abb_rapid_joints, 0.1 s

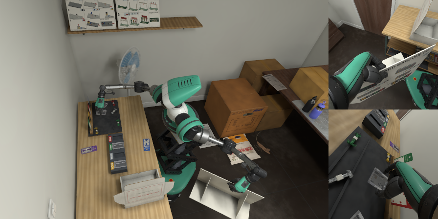R joints 46 65 -25 64 100 -79 -84, 530 -494 67, 16 -8 -98, 41 91 -1, 36, tips 15 13 125, 15 85 126, 6 43 70, -10 40 63, -21 40 57. L joints -60 33 111 82 102 -114 -15, -16 624 228, 4 -56 -83, -83 -48 28, 0, tips 15 -39 124, 22 -51 126, 4 -52 125, -12 -49 122, -27 -47 109. Torso joints 226. Base. Camera 752 961 1553, -37 -60 -71, -88 46 7
T_ROB_R: MoveAbsJ [45.8,64.5,-25.3,64.5,99.9,-78.7,-84.2], vmax, fine, tool0;
T_ROB_R: g_MoveTo 36.2;
T_ROB_R: Set_thumb [14.9,12.9,124.8];
T_ROB_R: Set_index [14.8,84.7,125.9];
T_ROB_R: Set_middle [6.4,43.4,70.3];
T_ROB_R: Set_ring [-9.6,40.2,62.8];
T_ROB_R: Set_little [-21.3,39.7,56.6];
T_ROB_L: MoveAbsJ [-59.8,32.6,111.3,82.4,101.7,-114.5,-14.5], vmax, fine, tool0;
T_ROB_L: g_MoveTo 0.0;
T_ROB_L: Set_thumb [15.3,-39.0,124.3];
T_ROB_L: Set_index [21.7,-51.5,125.5];
T_ROB_L: Set_middle [4.2,-51.8,124.6];
T_ROB_L: Set_ring [-12.3,-49.3,121.8];
T_ROB_L: Set_little [-27.3,-47.0,108.8];
Set_torso [226.3];
Set_base [0.0,0.0,0.0];

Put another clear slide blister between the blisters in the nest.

T_ROB_R: MoveAbsJ [41.8,66.2,-24.5,76.9,99.7,-75.0,-75.1], vmax, fine, tool0;
T_ROB_R: g_MoveTo 34.6;
T_ROB_R: Set_thumb [15.3,13.3,124.7];
T_ROB_R: Set_index [14.8,82.7,125.9];
T_ROB_R: Set_middle [6.4,43.4,70.6];
T_ROB_R: Set_ring [-9.7,40.3,63.2];
T_ROB_R: Set_little [-21.1,39.6,56.6];
T_ROB_L: MoveAbsJ [-59.9,32.6,111.4,82.4,101.7,-114.5,-14.4], vmax, fine, tool0;
T_ROB_L: Set_thumb [17.5,-67.2,111.2];
T_ROB_L: Set_index [18.7,-30.8,114.8];
T_ROB_L: Set_middle [4.4,-49.2,123.2];
T_ROB_L: Set_ring [-11.5,-45.7,120.0];
T_ROB_L: Set_little [-26.8,-46.2,108.5];
